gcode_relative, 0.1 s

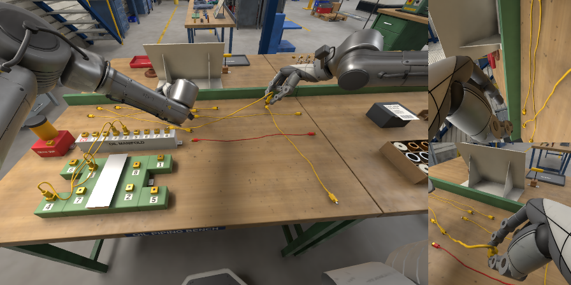R 596 -278 233, -4 51 -86, 100 7 0, 0, tips 17 39 134, 28 60 136, 7 49 67, -11 47 60. L 776 139 138, 21 83 -51, -97 25 0, 16, tips 15 -28 134, 17 -73 135, 7 -48 80, -11 -44 71. Base. Head -9 46. Camera 136 -15 535, 68 -10 -72, -15 -99 0

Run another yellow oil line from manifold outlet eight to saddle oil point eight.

T1 G91 G1 X3.3 Y3.5 Z-15.4
T1 M100 (index) -0.3 2.3 1.0
T2 G91 G1 X-3.3 Y-11.9 Z-14.8 A0.0 B0.0 C0.0 S16.5
